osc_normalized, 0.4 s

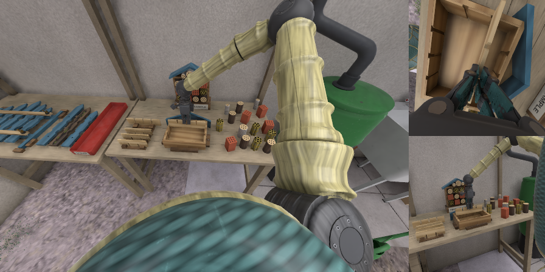R 756 -217 124, 1 3 -100, 87 -49 0, 5. Head -26 49. Camera 120 -35 737, 58 -29 -76, -44 -90 0

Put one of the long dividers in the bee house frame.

[0.006, 0.014, -0.093, -0.043, 0.023, -0.007, 0.99, 0.000, 0.000]
